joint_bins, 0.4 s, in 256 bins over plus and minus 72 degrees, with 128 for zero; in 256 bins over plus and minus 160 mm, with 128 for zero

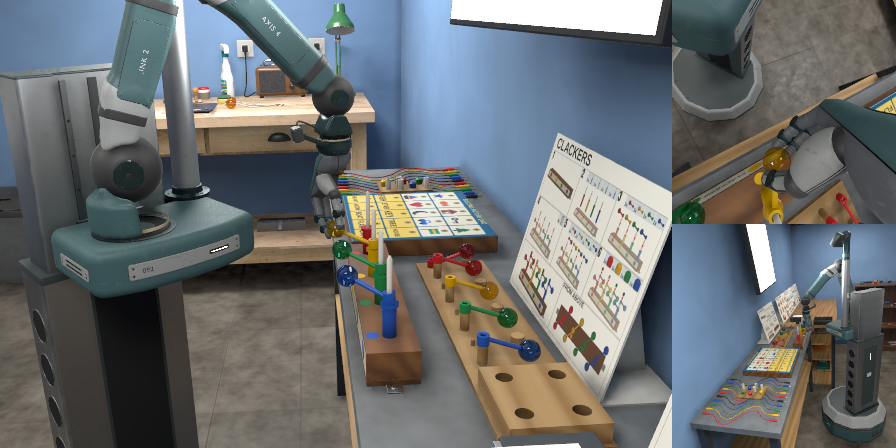R joints -68 10 127 43 -95, 223 313 140, 57 -18 -80, -77 22 -60, 26, tips 16 25 124, 24 66 126, 6 65 125. Torso joints 618. Base. Camera 1101 -461 541, -71 63 -32, 67 74 -2

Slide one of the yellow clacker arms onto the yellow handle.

127 131 123 130 145 30 128 128 128 128 128 128 128 128 128 128 128 128 128
